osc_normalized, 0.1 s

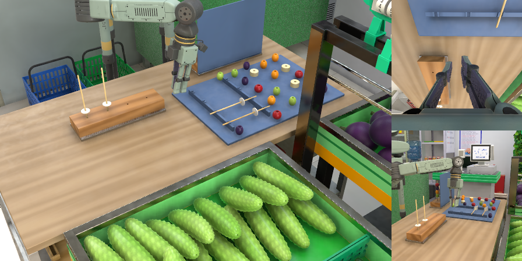R 749 109 110, 8 -18 -98, 91 42 0, 20. Base. Camera 2050 -5 934, -78 10 -61, 14 99 -1

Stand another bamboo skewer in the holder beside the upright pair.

[0.014, 0.143, -0.023, 0.181, 0.084, 0.000, 0.67, 0.000, 0.000, 0.000]
